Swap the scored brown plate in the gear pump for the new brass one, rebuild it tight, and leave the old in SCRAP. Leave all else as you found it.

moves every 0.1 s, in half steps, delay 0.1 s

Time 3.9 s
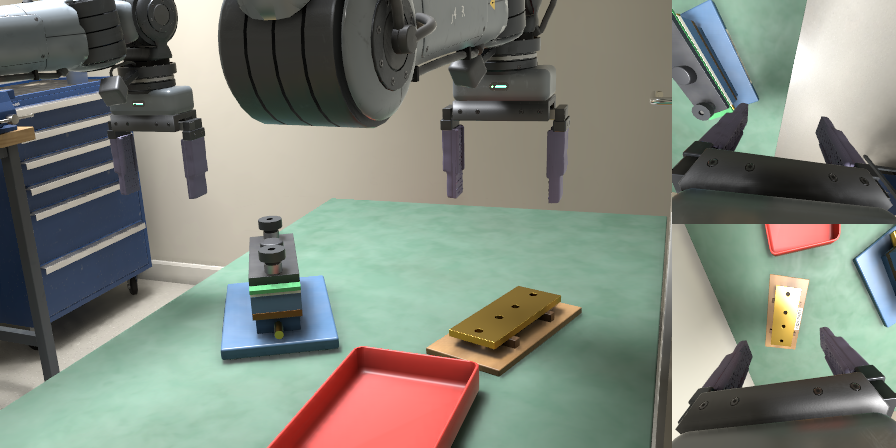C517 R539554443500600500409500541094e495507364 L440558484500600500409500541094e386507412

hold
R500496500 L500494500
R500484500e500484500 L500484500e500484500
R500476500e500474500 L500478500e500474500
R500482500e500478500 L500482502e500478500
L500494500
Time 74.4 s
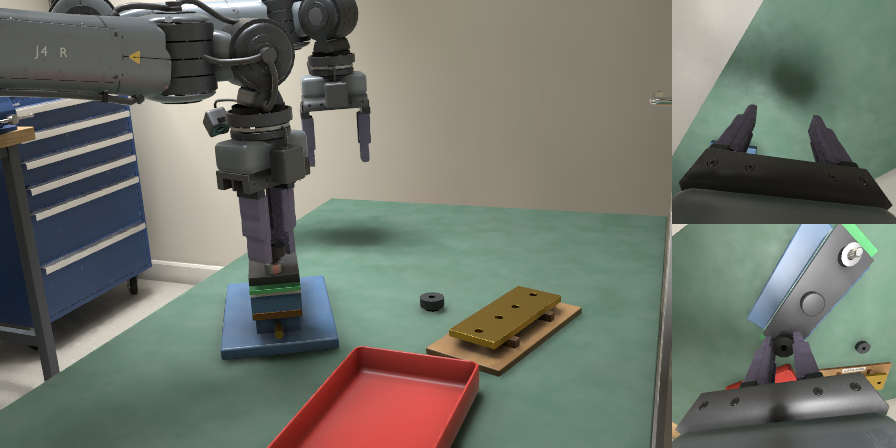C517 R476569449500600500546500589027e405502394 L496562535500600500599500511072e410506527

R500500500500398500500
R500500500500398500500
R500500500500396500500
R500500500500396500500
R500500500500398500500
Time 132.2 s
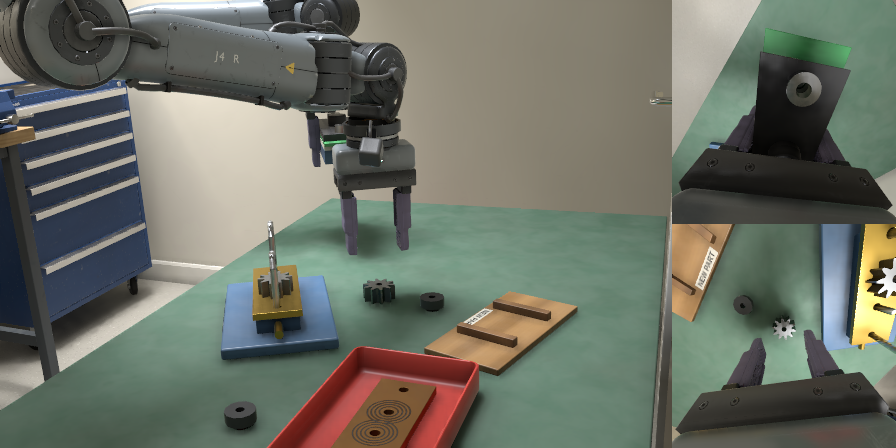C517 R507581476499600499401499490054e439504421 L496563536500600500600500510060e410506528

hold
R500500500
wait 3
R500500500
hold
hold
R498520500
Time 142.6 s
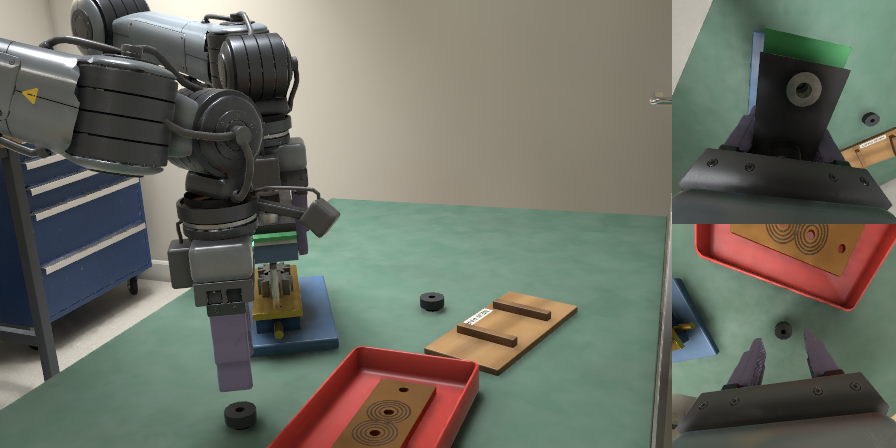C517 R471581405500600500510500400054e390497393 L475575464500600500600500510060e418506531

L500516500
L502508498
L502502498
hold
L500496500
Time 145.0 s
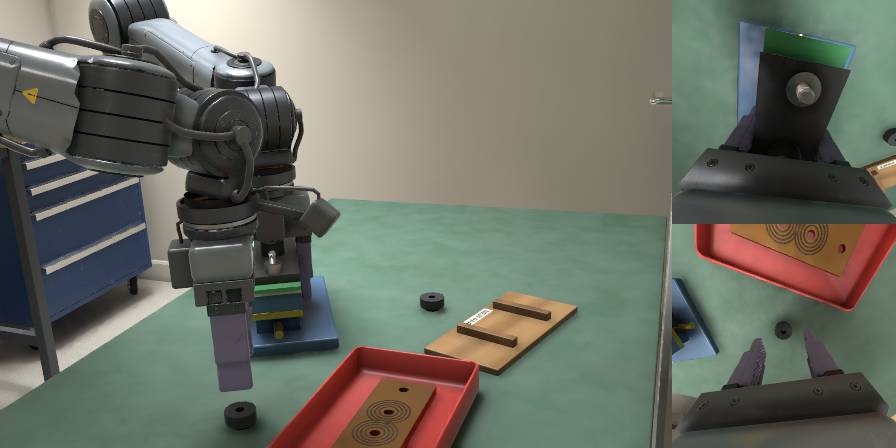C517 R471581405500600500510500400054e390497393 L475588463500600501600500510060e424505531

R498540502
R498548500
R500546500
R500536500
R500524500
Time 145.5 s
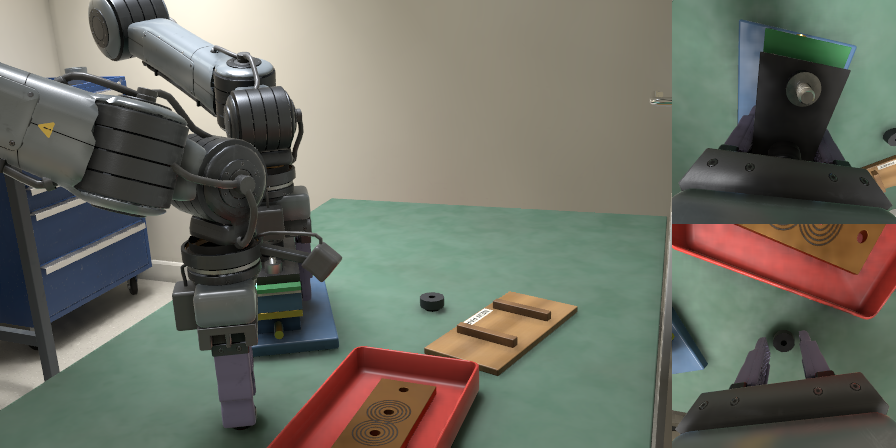C517 R470593405500600500510500400042e394497386 L475588463500600501600500510060e424505531

R500512500
hold
R500500500498500500500
hold
hold
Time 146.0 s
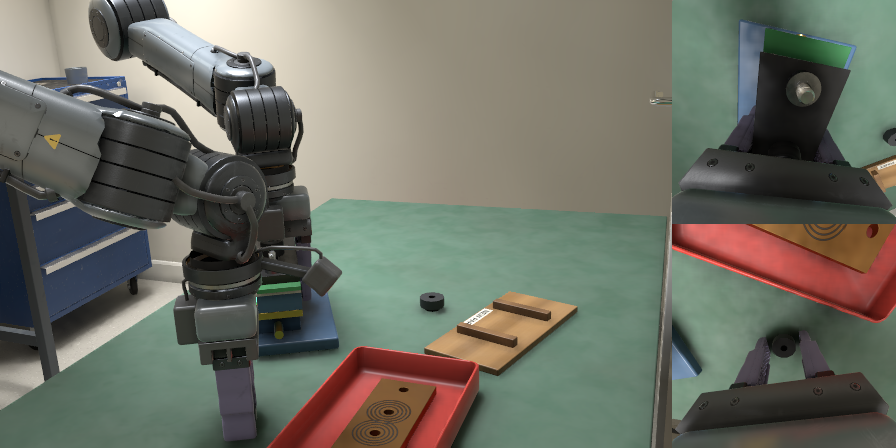C517 R470594406500600500510500400042e395497385 L475588463500600501600500510060e424505531

R500500500500500500460 L500500500500500500512
R500500500500500500460
R500500500500500500460
hold
R500500500500500500473
hold
L500496500
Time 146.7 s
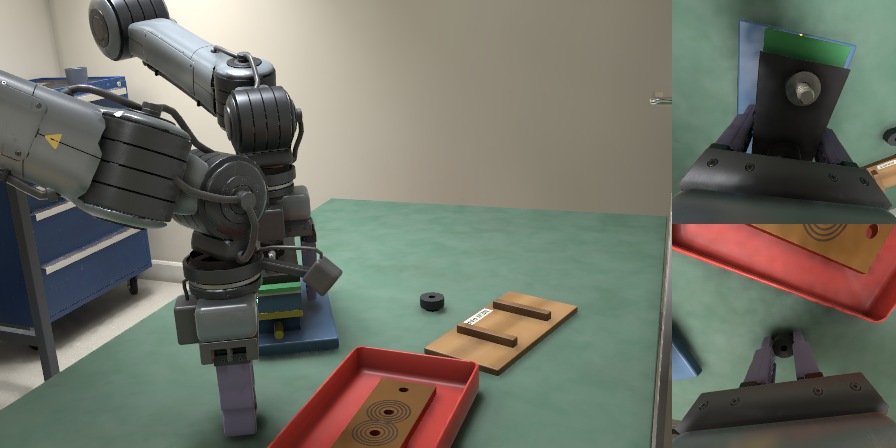C517 R470594406500600500510500400027e395497385 L475588463500600501600500510072e424505531

L500470500
L500442500
L500424500
R500494500 L500416500
R500472500 L500412502
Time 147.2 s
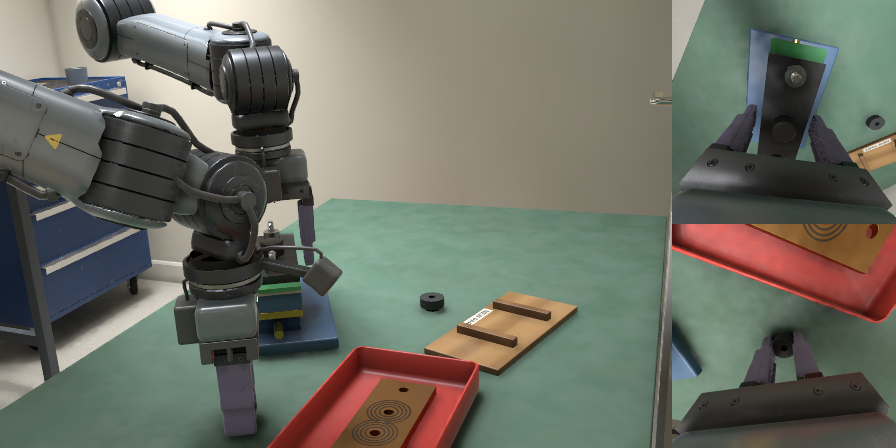C517 R470593406500600500510500400027e395497385 L475569464500600500600500510072e417506530

R500446502e474498528 L502414506
R502428508502496500500 L507420524
R501422518502490500500 L513432547
R506424532500478500500 L522456573
R507432553498466502500 L526478592
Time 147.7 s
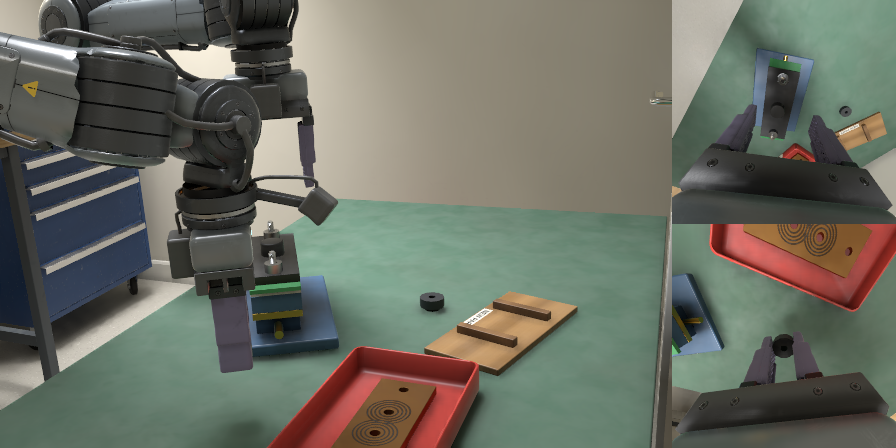C517 R471573411501600500522500402027e389497397 L479552476500600500600500510072e407506525

R511448575498454502500 L530492600
R515464589500446500500 L530498600
R514474593500442500500 L530500598
R514478595500440500500 L530500598
R514480597502440500500e538516534 L530500600
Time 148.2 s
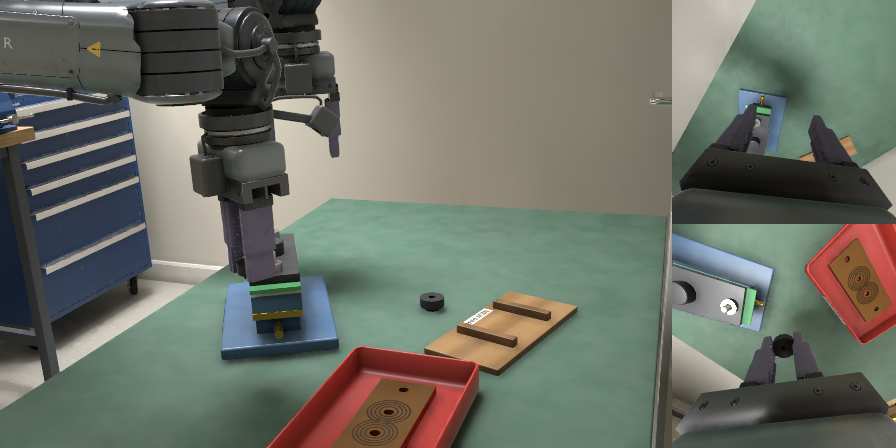C517 R475564436501600499568499427027e397501404 L487552504500600500600500510072e402505524

R512484591502444502500e538514536 L530500600
R510502569500458502500e539512514 L528500600
R508516541500474500500e541510490 L528504598
R501514514e525506489 L528518592
R500506504502498500500 L525532582
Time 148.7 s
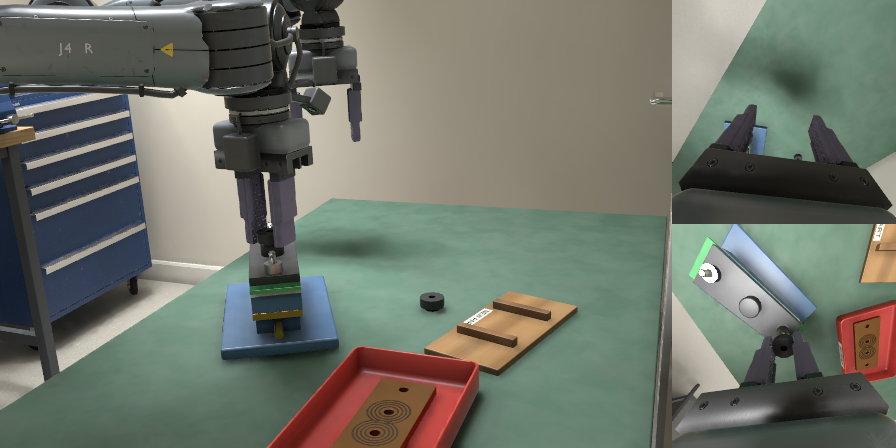C517 R477565448500600499586499449027e407504407 L494553528500600500600500510072e407505522

L515546555
L507550524
L504532508
hold
hold
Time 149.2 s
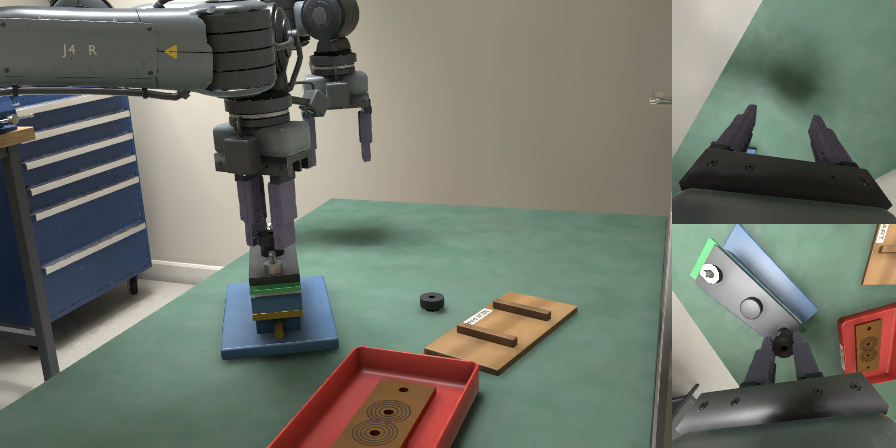C517 R477565449500600500586500449027e407504407 L496562536500600501600500510072e409506528

hold
R500506500 L498500500
R500514502
R500516500
R500516500
R500510500
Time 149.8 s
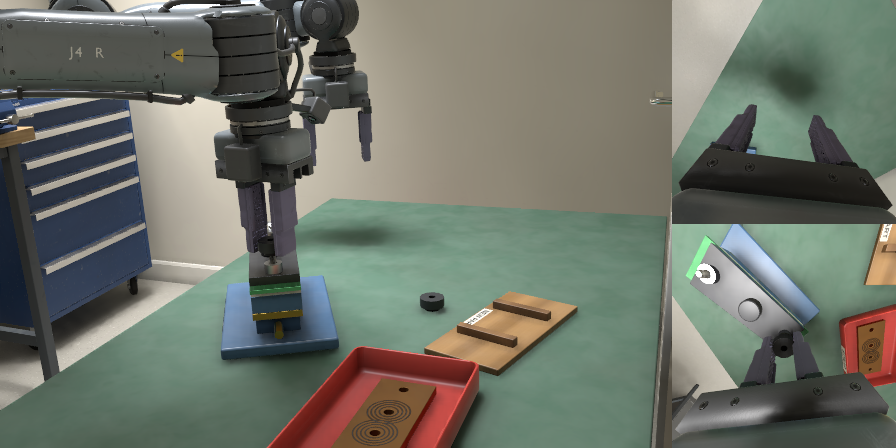C517 R476569449500600500586500449027e410504402 L496562536500600501600500510072e409506528

hold
hold
R500502500500546500500
R500502500500592500500
R500502500500608500500
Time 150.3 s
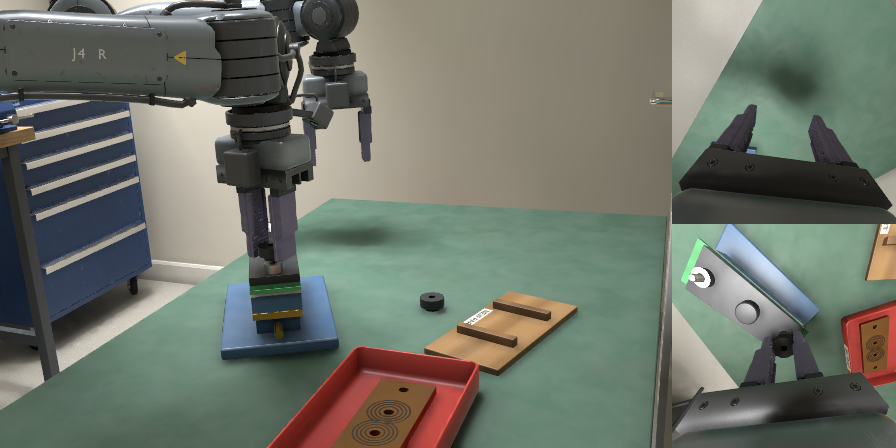C517 R476569449500600500564500423027e409504400 L496562536500600501600500510072e409506528

R500502500500610500500
R500502500500610500500
R500502500500610500500
R500502500500610500500
R500502500500610500500
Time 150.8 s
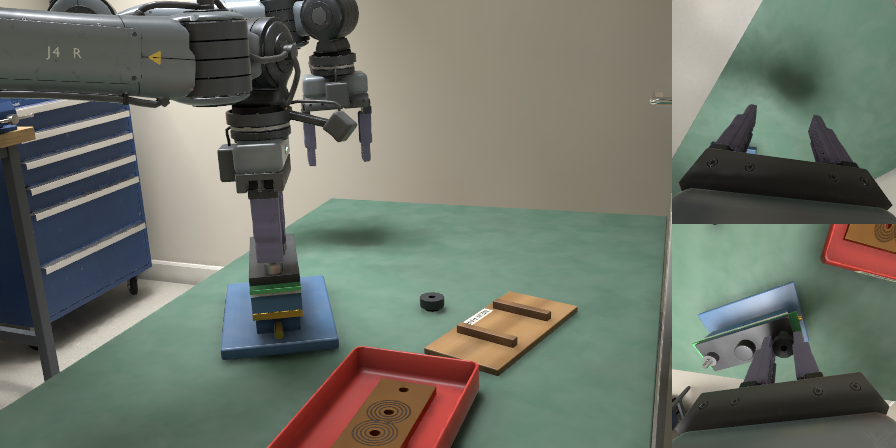C517 R476569449500600500467500406027e405503397 L496562536500600501600500510072e409506528

R500502500500612500500
R500502500500610500500
R500502500500610500500
R500502500500610500500
R500502500500610500500
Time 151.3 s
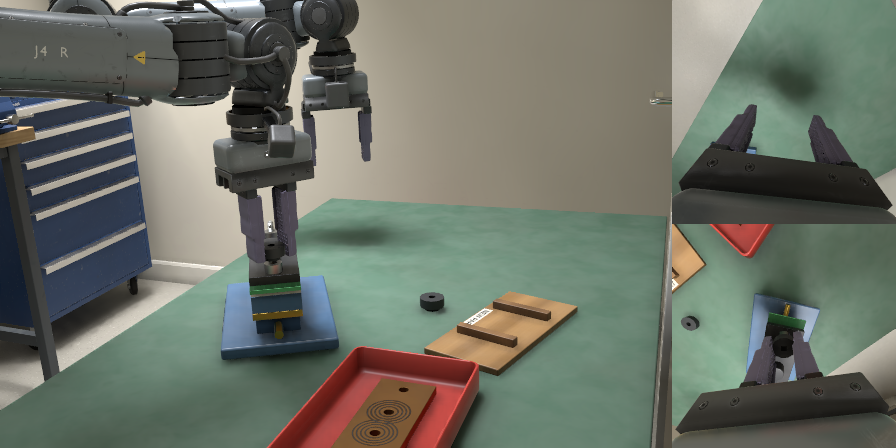C517 R476569449500600500402500481027e404502395 L496562536500600501600500510072e409506528

R500502500500612500500
R500502500500612500500
R500502500500610500500
R500502500500610500500
R500502500500610500500e518506507
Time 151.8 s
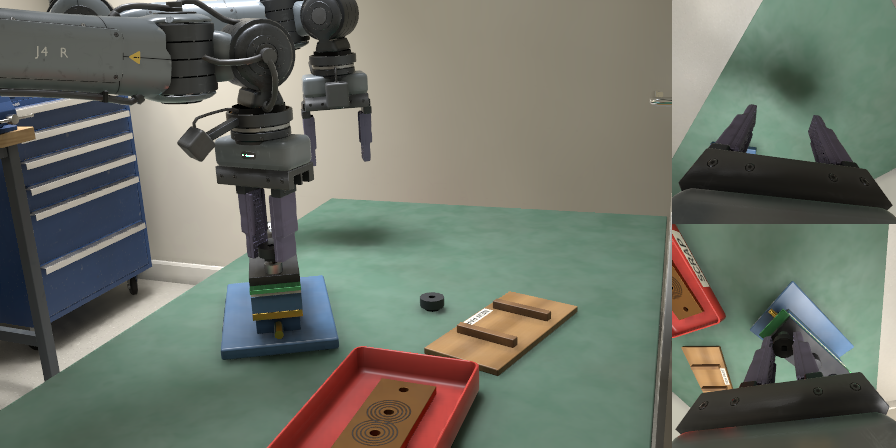C517 R476569449500600500426500568027e406503395 L496562536500600501600500510072e409506528

R500502500500610500500
R500502500500610500500
R500502500500610500500
R500502500500610500500
R500502500500610500500
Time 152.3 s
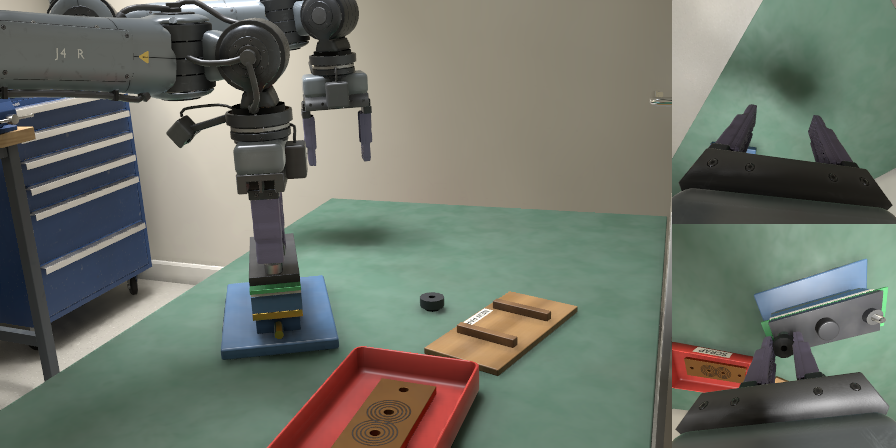C517 R476569449500600500521500598027e411504398 L496562536500600501600500510072e409506528

R500502500500612500500
R500502500500612500500e507502514
R500502500500610500500e500500508
R500502500500610500500e498500504
R500502500500610500500e498500500
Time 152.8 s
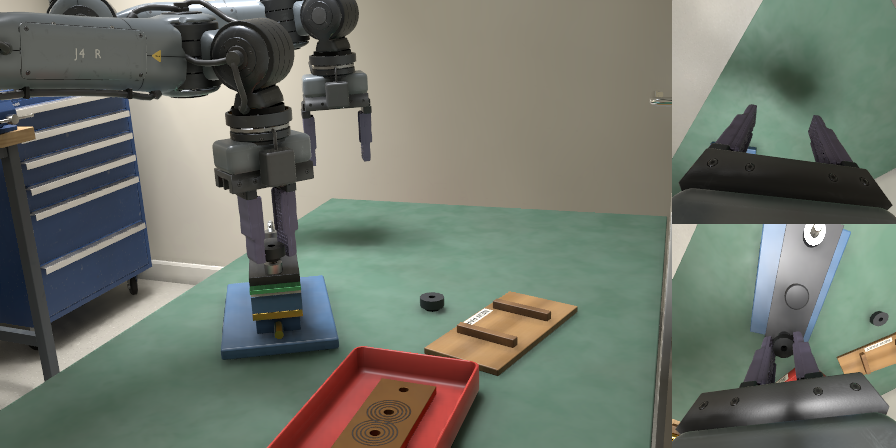C517 R476569449500600500595500531027e413505400 L496562536500600501600500510072e409506528

R500502500500610500500e498500502
R500502500500608500500e498500504
R500502500500610500500e496500504
R500502500500610500500e498500504
R500502500500610500500e498502504
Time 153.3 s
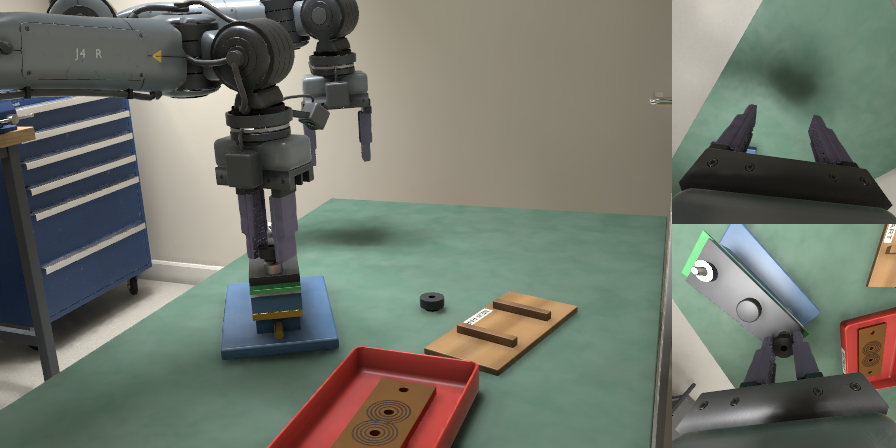C517 R476569449500600500575500434027e413505400 L496562536500600501600500510072e409506528

R500502500500602500500e500502506
R500502500500564500500
hold
hold
R500502500500500500511
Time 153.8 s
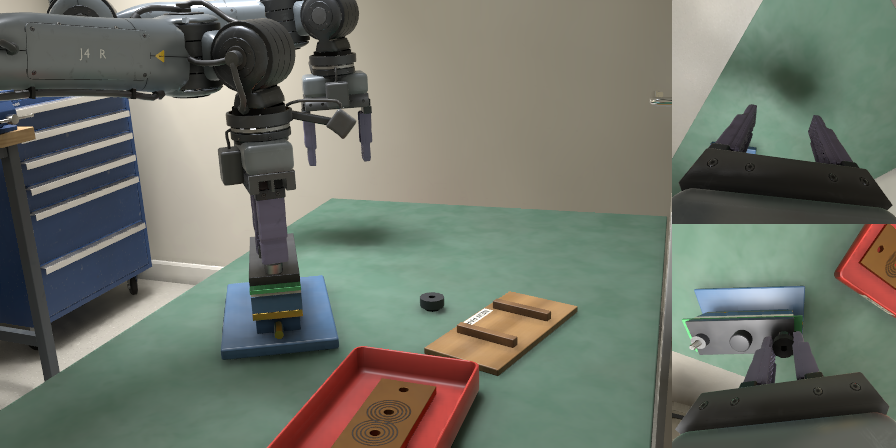C517 R476569449500600500525500403027e414505400 L496562536500600501600500510072e409506528

hold
hold
hold
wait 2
R500500502500494500500
R500500500500456500500
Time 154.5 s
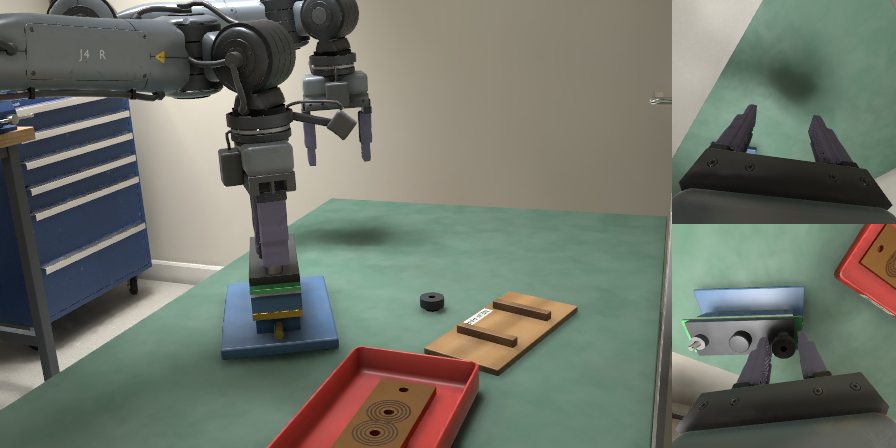C517 R476569448500600500525500403038e414505401 L496562536500600501600500510072e409506528

R500500500500418500500
R498500500500400500500
R500500500502398500500
R500500500502398500500
R500498500500398500500
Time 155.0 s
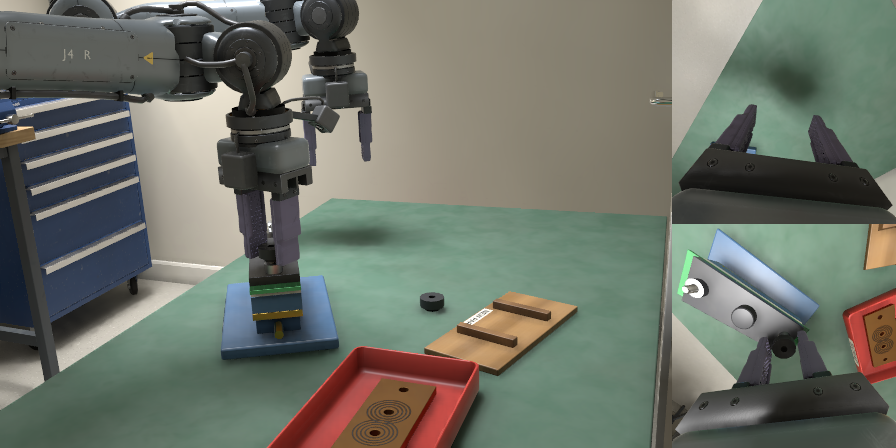C517 R476569449500600500588500452038e409504397 L496562536500600501600500510072e409506528

R500500500500398500500
R502500500500400500500
R500500502502400500500
R500500498500398500500
R498500500500398500500
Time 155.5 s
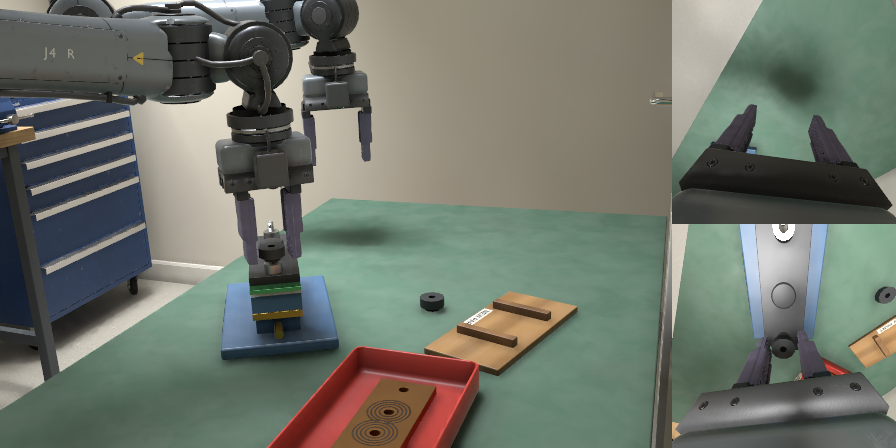C517 R476569449500600500589500546038e406502395 L496562536500600501600500510072e409506528

R500500500500398500500
R500500502502398500500
R500500500500398500500
R500500500500398500500
R502500498500398500500
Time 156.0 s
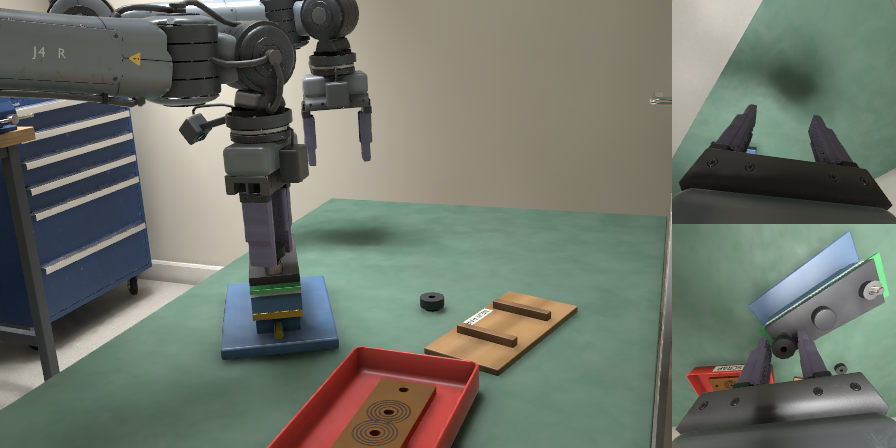C517 R476569448500600500501500600038e405502395 L496562536500600501600500510072e409506528

R500500500500400500500
R500500500500398500500
R500500500500398500500
R500500502500398502500
R500500502500398502500
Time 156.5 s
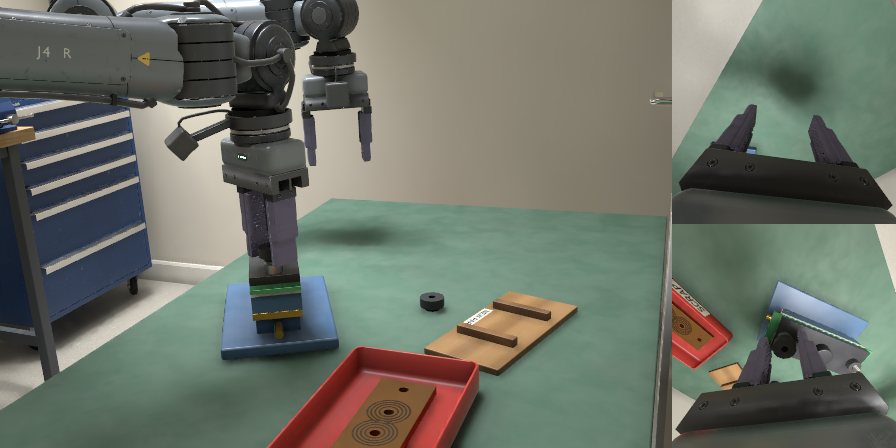C517 R476569448500600500423500564038e405503397 L496562536500600501600500510072e409506528

R500500500500398500500
R500500498500398500500e519508513
R500500500500400500500
R502500502500400500500
R498500500500398500500
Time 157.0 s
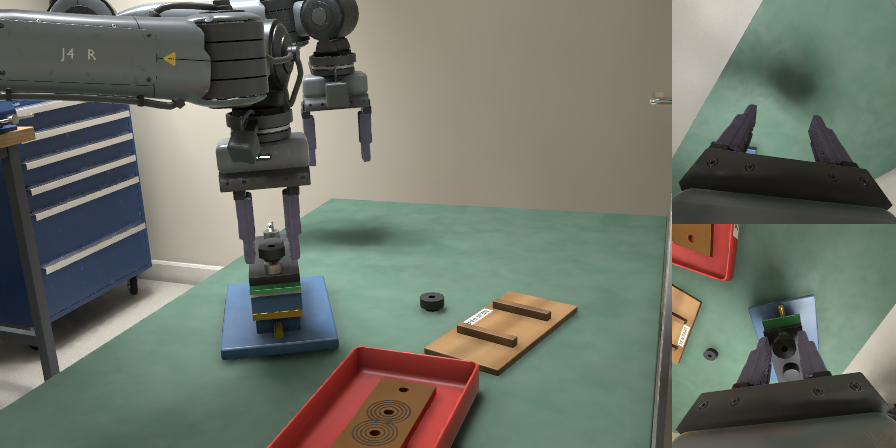C517 R476569449500600500404500472038e410504400 L496562536500600501600500510072e409506528

R500500498500398500500
R500500500500398502500e505504512
R500500502500398502500e495500510
R496500502500398500500e498500502
R500500498500398498500e500502496
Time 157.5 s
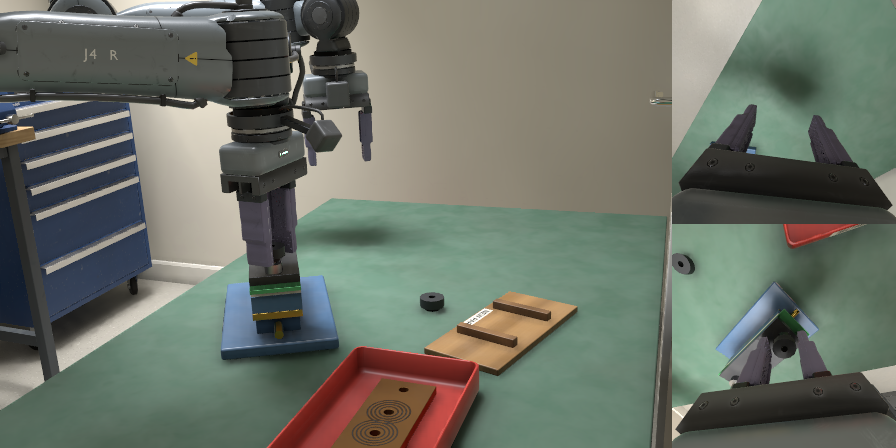C517 R476569449500600500479500402038e412505401 L496562536500600501600500510072e409506529

R502500498500406500500e500500500
R500500500500442500500 L500500500
R500500502500480500500
hold
R500500500500500500500
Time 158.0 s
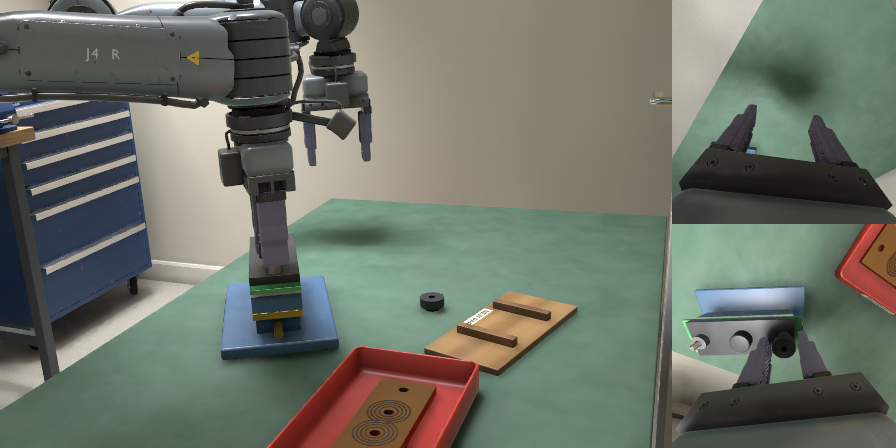C517 R476569449500600500525500403038e413505401 L496562536500600501600500510072e409506529

R500500500500500500462
hold
hold
hold
hold
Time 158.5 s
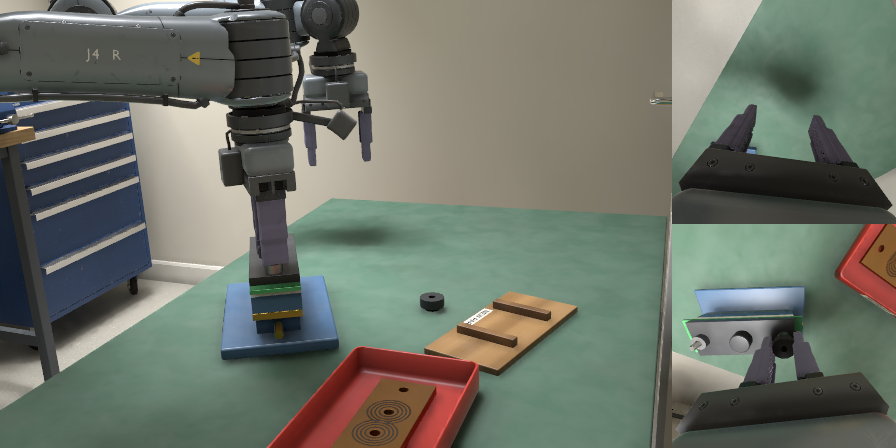C517 R476569449500600500525500403027e413505401 L496562536500600501600500510072e409506529

hold
R500500500500506500500
R500500500500544500500
R500500500500584500500
R500500500500600500500
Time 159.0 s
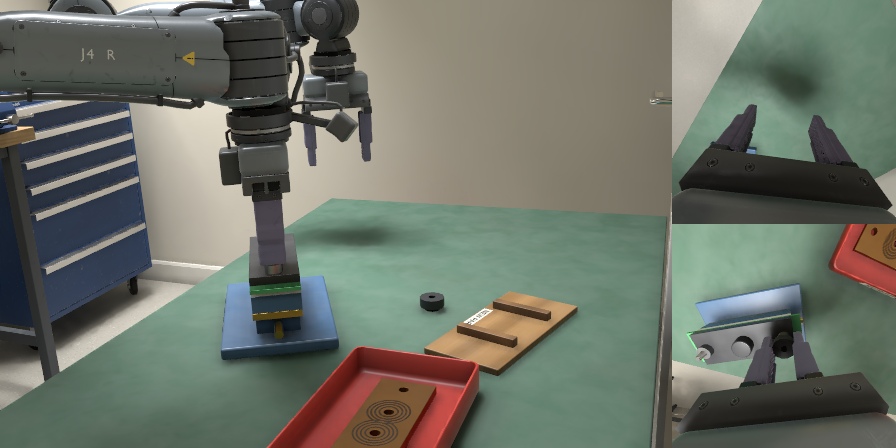C517 R476569449500600500492500400027e411504400 L496562536500600501600500510072e409506529

R500500500500602500500
R500500500500602500500
R500500500500604500500
R500500500500604500500
R500500500500602500500
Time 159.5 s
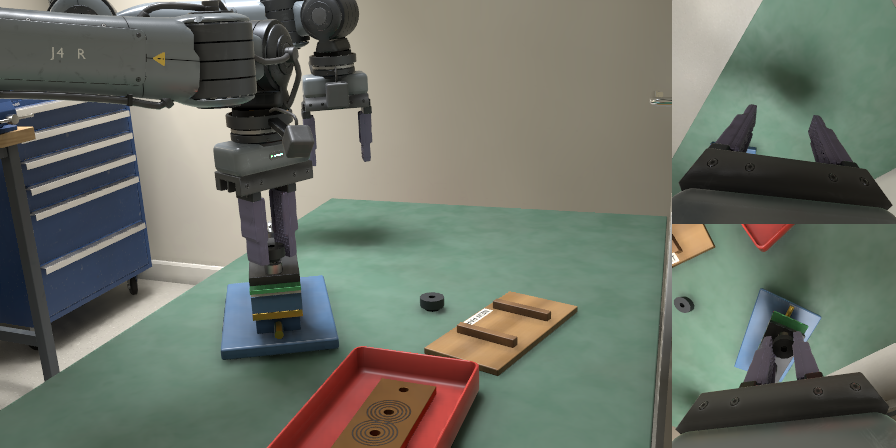C517 R476569448500600500413500451027e406503397 L496562536500600501600500510072e409506529

R500500502500600500500
R500500502500602500500
R500500502500602500500
R500500502500602500500
R500500502500602500500
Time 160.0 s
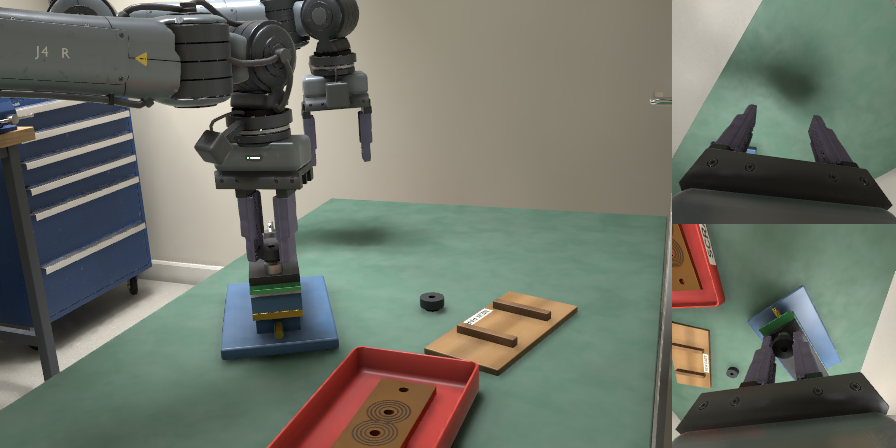C517 R476569448500600500416500554027e405502395 L496562536500600501600500510072e409506529

R500500500500602500500
R500500500500602500500
R500500500500602500500
R500500500500602500500
R502500500500602500500
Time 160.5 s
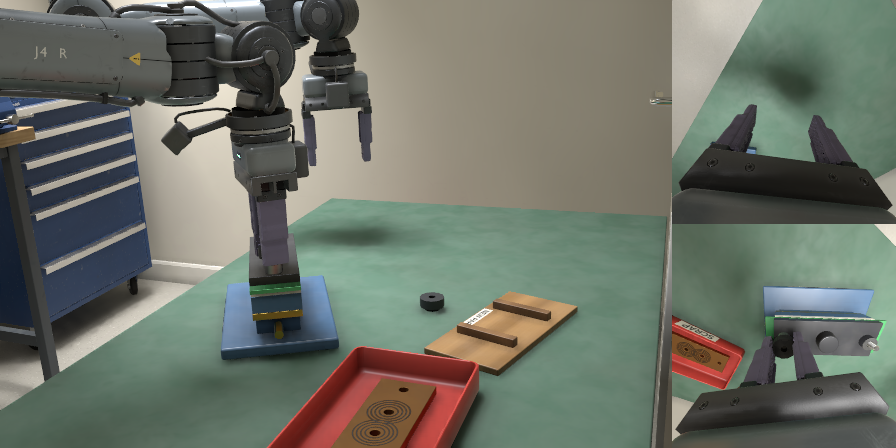C517 R476570449500600500488500599027e405502395 L496562536500600501600500510072e409506529

R502500500500602500500
R502500500500602500500
R500500500500602500500
R500500500500602500500
R500500500500600500500
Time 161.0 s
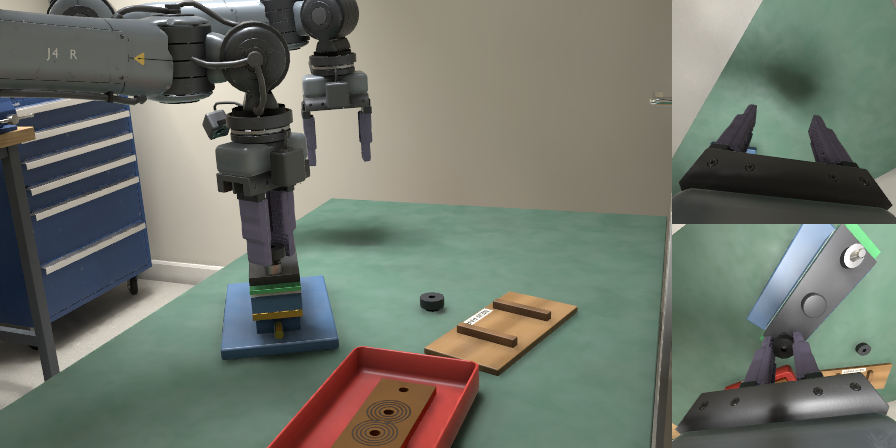C517 R476570449500600500582500557027e408503397 L496562536500600501600500510072e409506529

R500500500500600500500
R500500500500602500500
R500500500500602500500
R500500500500602500500
R500500500500602500500e508504506
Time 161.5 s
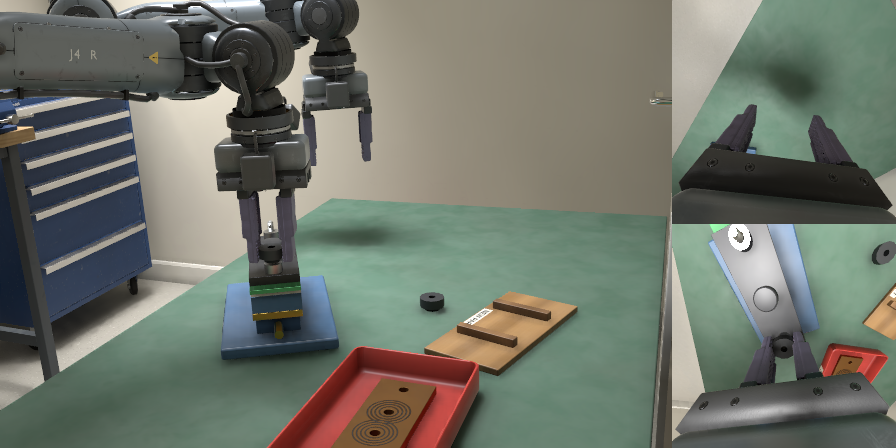C517 R476570449500600500596500473027e413505401 L496562536500600501600500510072e409506529

R500500500500602500500e498502498
R500500500500602500500e500500498
R500500500500602500500e502500500
R500500500500596500500
R500500500500560500500e504500502
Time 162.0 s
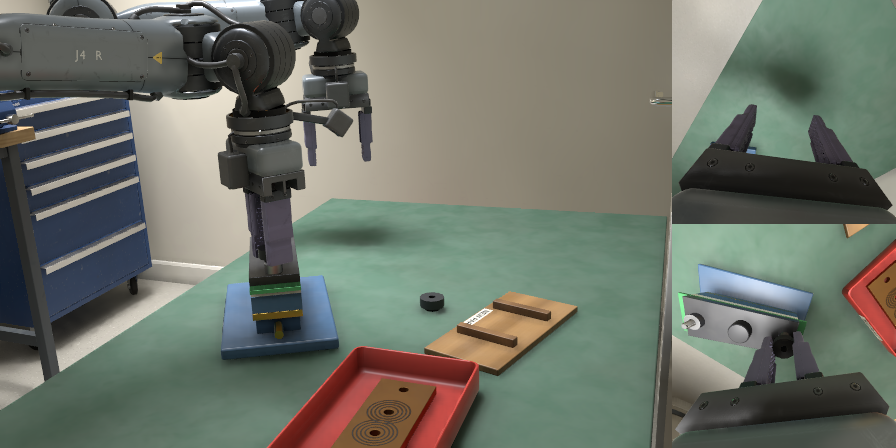C517 R476570449500600500533500406027e413505402 L496562536500600501600500510072e409506528

hold
hold
hold
R500500500500500500511
hold
hold
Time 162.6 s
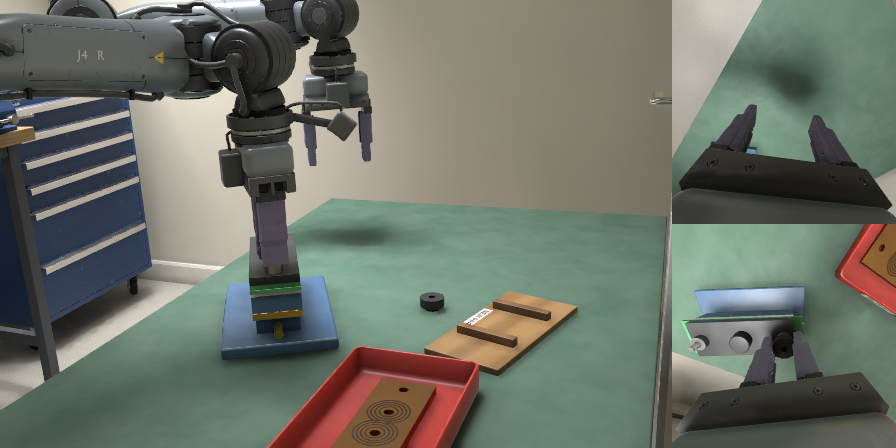C517 R476570449500600500524500403027e413505402 L496562536500600501600500510072e409506528

hold
hold
hold
R500500500500476500500
R500500500500434500500
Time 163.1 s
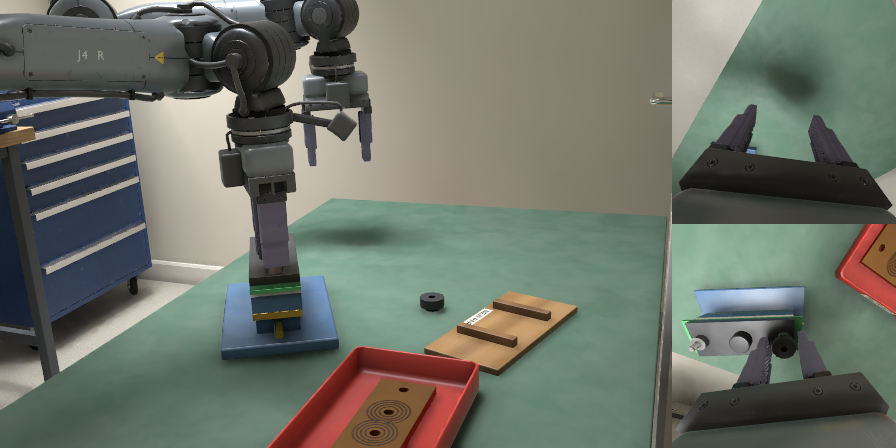C517 R477570449500600500531500405038e413505401 L496562536500600501600500510072e409506528

R498500500500406500500
R498500500500398500500
R500500500500398500500
R500500500500400500500
R500500500502398500500
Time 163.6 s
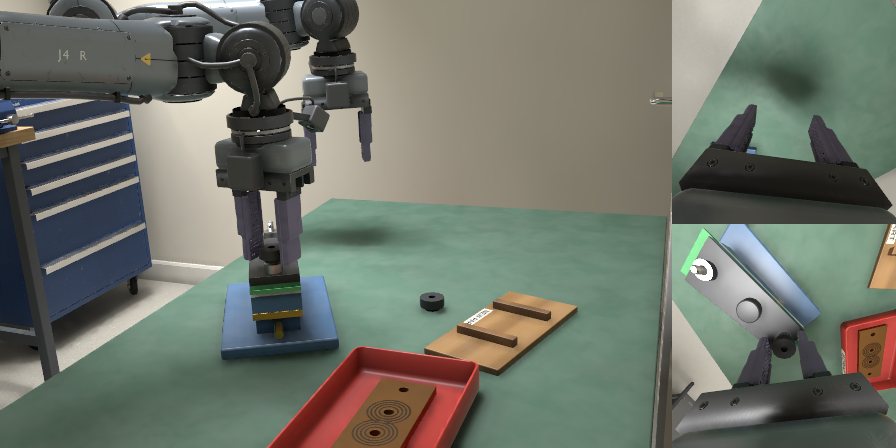C517 R476570449500600499595500470038e409504396 L496562536500600501600500510072e409506528

R500500500502398500500
R500500500500398500500
R500500498500398500500
R500500500500400500500
R500500502502400500500
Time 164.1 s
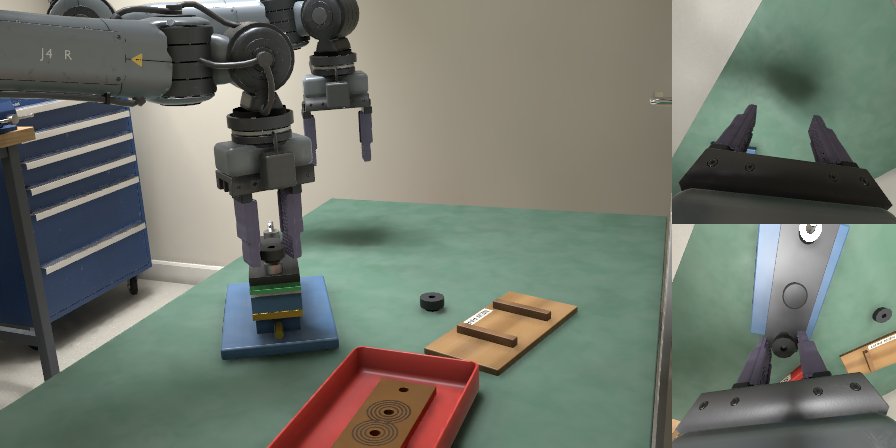C517 R476570449500600500578500563038e406503395 L496562536500600501600500510072e409506528

R500500500502398500500
R498500500500398500500
R500500500500398500500
R502498500500398500500
R500500502500398500500
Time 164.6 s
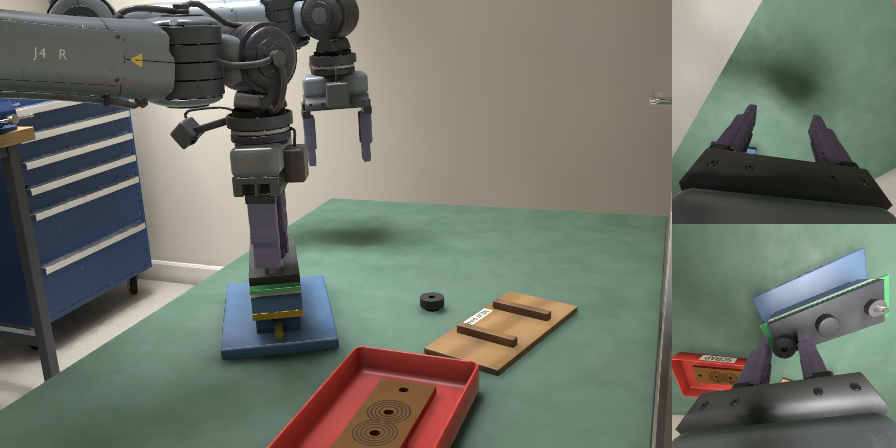C517 R476570449500600500491500600038e404502395 L496562536500600501600500510072e409506528

R500500500500398500500
R502500500500400500500
R500500500500398500500
R500500500500398500500
R500500500500398502500
